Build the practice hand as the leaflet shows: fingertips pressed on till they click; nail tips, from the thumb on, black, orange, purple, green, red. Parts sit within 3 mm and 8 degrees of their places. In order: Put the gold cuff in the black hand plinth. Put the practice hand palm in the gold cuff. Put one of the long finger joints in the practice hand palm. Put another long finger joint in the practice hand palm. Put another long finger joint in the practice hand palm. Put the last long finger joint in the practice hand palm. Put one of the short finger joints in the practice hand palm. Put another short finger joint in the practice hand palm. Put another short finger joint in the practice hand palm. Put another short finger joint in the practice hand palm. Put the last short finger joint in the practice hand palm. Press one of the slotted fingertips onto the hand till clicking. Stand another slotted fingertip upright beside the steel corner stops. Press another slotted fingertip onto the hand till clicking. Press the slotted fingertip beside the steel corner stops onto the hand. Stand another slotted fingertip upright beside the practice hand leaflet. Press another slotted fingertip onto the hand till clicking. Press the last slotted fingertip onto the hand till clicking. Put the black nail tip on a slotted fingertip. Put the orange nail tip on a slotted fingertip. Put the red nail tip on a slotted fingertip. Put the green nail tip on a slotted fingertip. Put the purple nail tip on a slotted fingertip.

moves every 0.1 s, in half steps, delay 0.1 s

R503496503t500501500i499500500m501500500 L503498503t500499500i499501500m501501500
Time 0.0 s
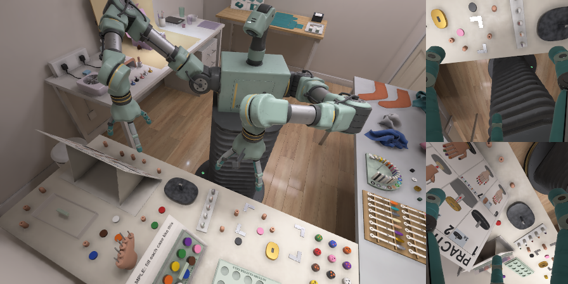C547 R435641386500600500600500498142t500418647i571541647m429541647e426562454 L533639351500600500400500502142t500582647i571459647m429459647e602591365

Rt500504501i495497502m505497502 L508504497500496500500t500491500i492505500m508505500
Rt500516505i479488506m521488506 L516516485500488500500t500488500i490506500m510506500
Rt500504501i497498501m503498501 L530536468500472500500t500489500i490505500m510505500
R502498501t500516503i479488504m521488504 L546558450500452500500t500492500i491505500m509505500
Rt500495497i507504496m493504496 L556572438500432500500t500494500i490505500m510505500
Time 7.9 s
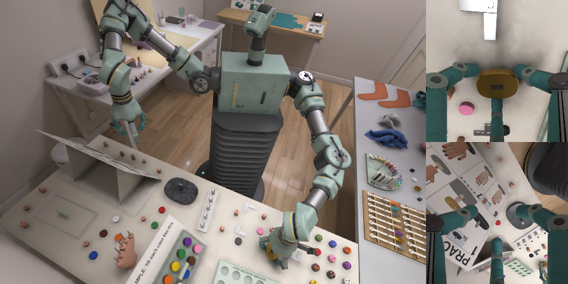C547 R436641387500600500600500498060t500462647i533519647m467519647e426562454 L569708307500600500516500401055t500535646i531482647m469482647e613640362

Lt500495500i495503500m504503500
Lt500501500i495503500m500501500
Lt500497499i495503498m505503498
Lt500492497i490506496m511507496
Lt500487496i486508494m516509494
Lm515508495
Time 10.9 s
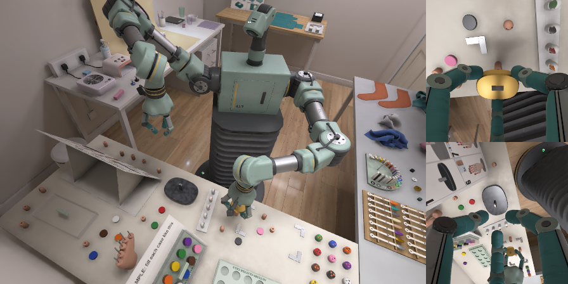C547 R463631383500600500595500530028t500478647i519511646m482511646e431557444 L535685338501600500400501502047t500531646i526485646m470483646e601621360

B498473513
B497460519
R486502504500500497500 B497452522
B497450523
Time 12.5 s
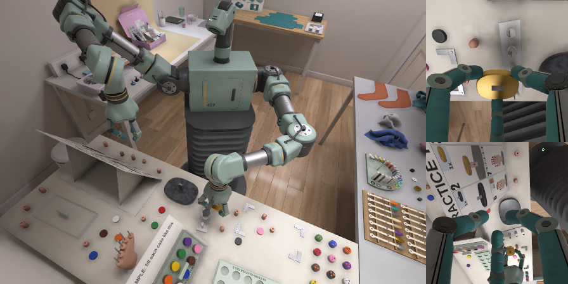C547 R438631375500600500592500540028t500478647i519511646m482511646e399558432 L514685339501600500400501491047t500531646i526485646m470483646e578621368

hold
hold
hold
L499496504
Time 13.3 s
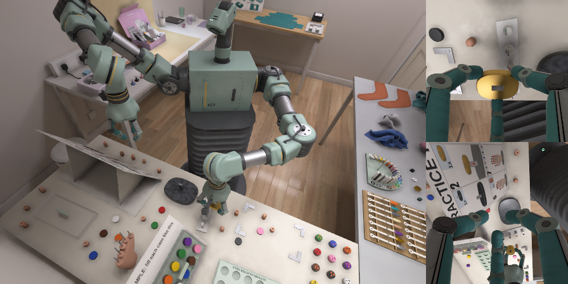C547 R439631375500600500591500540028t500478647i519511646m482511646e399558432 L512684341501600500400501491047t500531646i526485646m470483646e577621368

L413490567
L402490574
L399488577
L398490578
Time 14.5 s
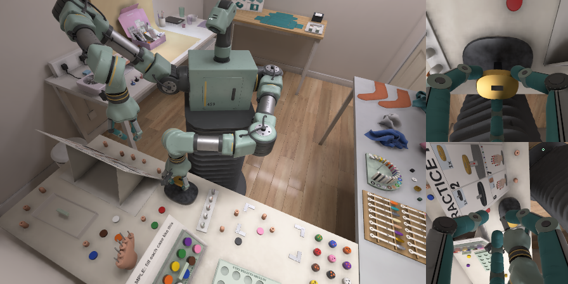C547 R439631375500600500591500540028t500478647i519511646m482511646e399557432 L477687366500600500400500491047t500530646i526485646m470482646e548625371

hold
L502502501502496501500
L500508500502494501500
L500514500502494501500
L500516500
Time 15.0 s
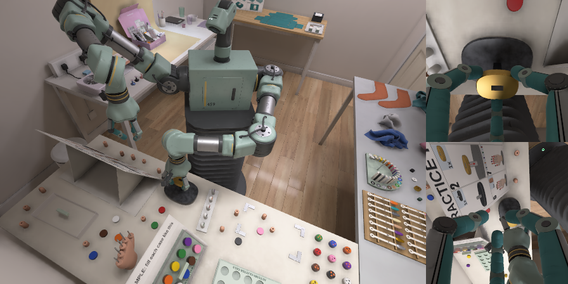C547 R438631375500600500591500540028t500478647i519511646m482511646e399557432 L477688366499600501401499489047t500530646i526485646m470482646e548625371

L502516501
L502516501
L503514503
L502512504
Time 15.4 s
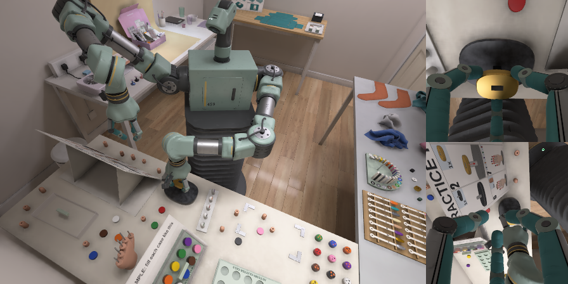C547 R438631375500600500591500540028t500478647i519511646m482511646e399557432 L477691365499600501401499488047t500530646i526485646m470482646e548628371

hold
hold
Lt499491497i489502497
hold
hold
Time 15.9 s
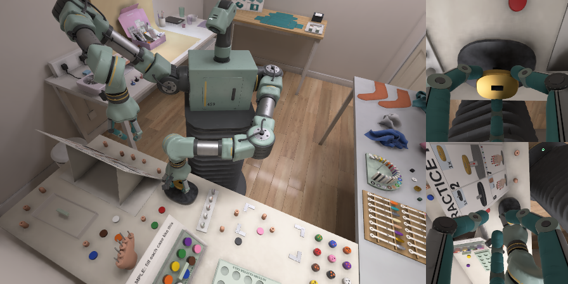C547 R438631375500600500591500540028t500478647i519511646m482511646e399557432 L477692366499600501401499488047t500530646i526484646m470482646e548629371

L502510501
L502524501
L503536503
L503540503
L503538503
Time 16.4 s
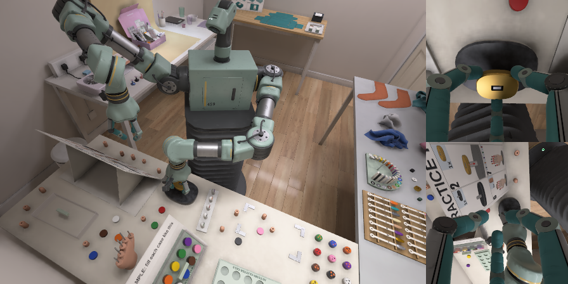C547 R438631375500600500591500540028t500478647i519511646m482511646e399557432 L477696365499600501401499488047t500530646i526484646m470482646e548631371

L503534503t499493498i491502498m512508496
L503522503t500498499i497501499m504503499
Lt500501500i501500500m499500500
Lt500502500i502499500m498499500
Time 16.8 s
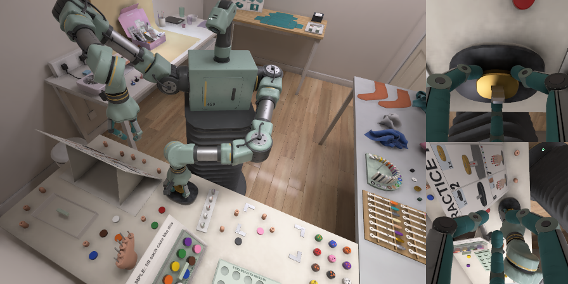C547 R438631375500600500591500540028t500478647i519511646m482511646e399557432 L477702365499600501401499488048t500531646i527484646m470482646e547635372

Lt500503500i503498500m497498500
Lt500504500i504497500m497498500
Lt500510500i510493500m493496500
L502498501i511493500m496498500
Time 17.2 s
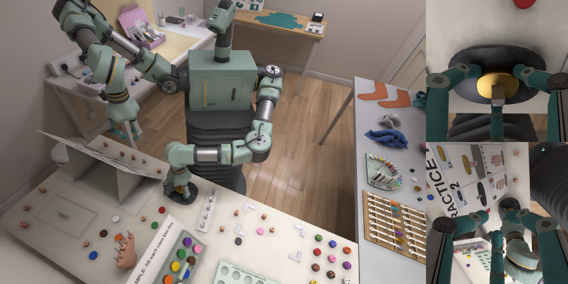C547 R438631375500600500591500540028t500478647i519511646m482511646e399557432 L477702366499600501401499488054t500534646i529483646m467481647e547635372

Li511494500
Li508496500
L502494501t500496500i499501500m503502500
L504478501500498500500t500489500i491506500m510506500
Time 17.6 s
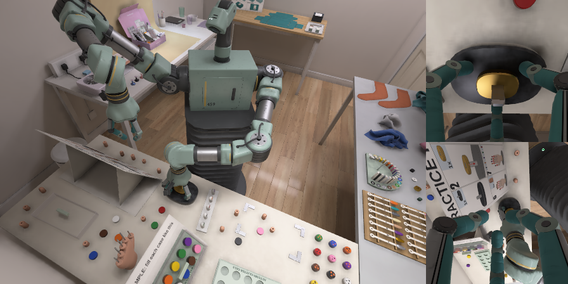C547 R438631375500600500591500540028t500478647i519511646m482511646e399557432 L477702366499600501401499488071t500543646i539477646m463479647e547635372

L511458502t500489500m510506500
L534430500500494500500t500489500i490506500m510506500
L561412500500490500500t500489500i490506500m511506500e561454481
L588400496500484500500t500491500i490505500m506503500
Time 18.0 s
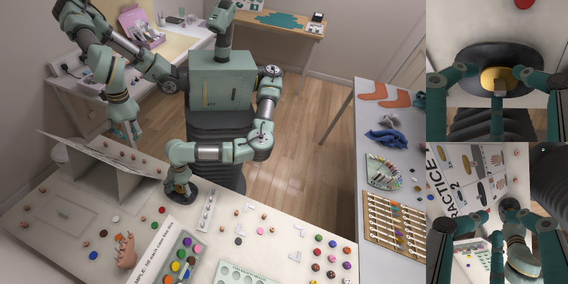C547 R438631375500600500591500540028t500478647i519511646m482511646e399557432 L479697365499600501401499486049t500531646i531483646m472484647e549632371

L603398497500480500500t500496500i491505500m505503500
L610398495500478500500t500498500i496502500m503502500
L613398494501476498500i500501500m501501500
L615400496501474498500t500496499i497502499m505503498
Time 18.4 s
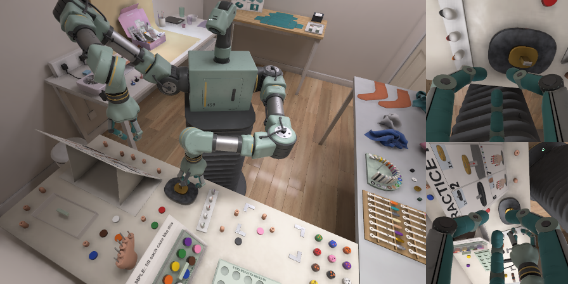C547 R439631375500600500591500540028t500478647i519511646m482511646e399557432 L494681364499600500403499476031t500523646i521488646m479488647e565622368

L615400496500472497500t500499500i498501500m501501500
L613402497500472497500t500497499i495503498m505503498
L615402496500472497500t500501501i500500501m499499501
L615402496501472498500e600444528
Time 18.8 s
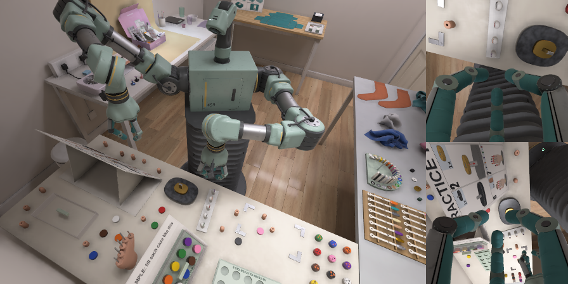C547 R438631375500600500591500540028t500478647i519511646m482511646e399558432 L512665363499600500408499462026t500521646i519489646m482490646e582612369

L615400496500474500500
L615400496500474500500
L613400494501476498500
L610404495501480498500
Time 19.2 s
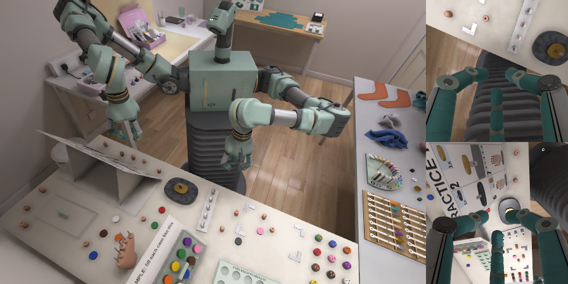C547 R439631375500600500591500540028t500478647i519511646m482511646e399558432 L531649362500600500414500448028t500522647i519489647m481489647e599602375

L603410497501482498500
L585426499
L564444500500492500500
L538466501
